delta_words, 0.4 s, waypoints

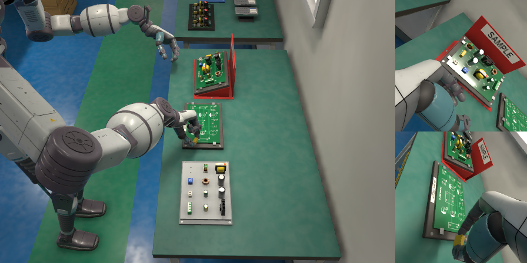R -6 1046 947, 36 92 -16, 49 -4 87, 10, tips 21 37 153, 23 78 155, 9 56 79. L -125 1021 1445, 23 41 -88, -79 -44 -42, 30, tips 21 -33 153, 30 -83 154, 6 -83 154. Base. Camera 1122, 1 73 69, 100 -1 0

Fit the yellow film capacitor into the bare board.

R right 11 up 1 away 67 cw 18 close 10t501508498i501492498m500500500 L right 0 tipaway 0 open 1t500501500i500500500m500500500 B500500500
